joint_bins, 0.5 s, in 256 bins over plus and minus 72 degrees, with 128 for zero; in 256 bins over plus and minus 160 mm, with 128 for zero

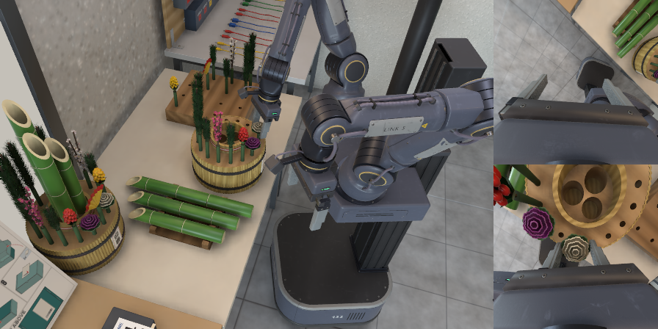R joints -12 25 16 131 -51 34 50, 339 -86 178, 16 6 -98, 34 -94 0, 52. L joints -23 -15 -31 95 -28 92 5, 296 404 433, 3 1 -100, 26 -97 0, 110. Torso joints 526. Base. Camera 465 936 1142, -6 -67 -74, -100 5 3

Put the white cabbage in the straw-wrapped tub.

128 128 128 128 128 128 128 147 128 128 128 128 128 128 128 255 128 128 128 128
